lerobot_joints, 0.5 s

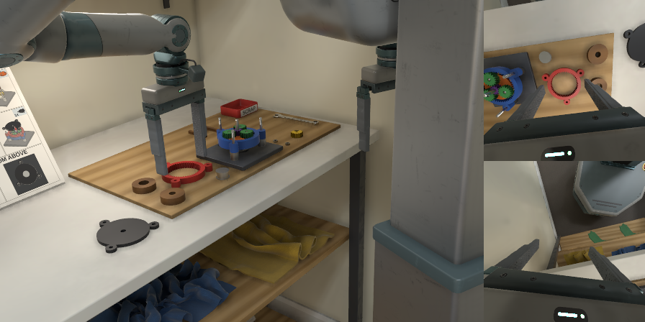R joints 5 38 -22 121 39 -106 36, 415 -316 32, 0 0 -100, 0 100 0, 128. L joints 61 30 -89 100 62 -81 94, 544 121 46, 0 0 -100, -38 92 0, 102. Torso joints 807. Base. Camera -481 466 486, 83 -39 -39, -45 -89 -7
{"right_j1.pos": 5.5, "right_j2.pos": 38.1, "right_j3.pos": -21.8, "right_j4.pos": 120.6, "right_j5.pos": 39.1, "right_j6.pos": -106.2, "right_j7.pos": 36.1, "right_grip.pos": 100, "left_j1.pos": 60.8, "left_j2.pos": 30.1, "left_j3.pos": -89.1, "left_j4.pos": 99.6, "left_j5.pos": 62.4, "left_j6.pos": -80.8, "left_j7.pos": 94.2, "left_grip.pos": 80, "t1.pos": 807.0, "forward.pos": 0.0, "left.pos": 0.0, "turn_left.pos": 0.0}

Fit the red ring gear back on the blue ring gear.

{"right_j1.pos": 5.4, "right_j2.pos": 38.1, "right_j3.pos": -21.8, "right_j4.pos": 120.7, "right_j5.pos": 39.1, "right_j6.pos": -106.2, "right_j7.pos": 36.1, "right_grip.pos": 100, "left_j1.pos": 59.2, "left_j2.pos": 29.3, "left_j3.pos": -89.6, "left_j4.pos": 96.9, "left_j5.pos": 61.1, "left_j6.pos": -78.9, "left_j7.pos": 92.4, "left_grip.pos": 80, "t1.pos": 807.0, "forward.pos": 0.0, "left.pos": -0.1, "turn_left.pos": 0.0}
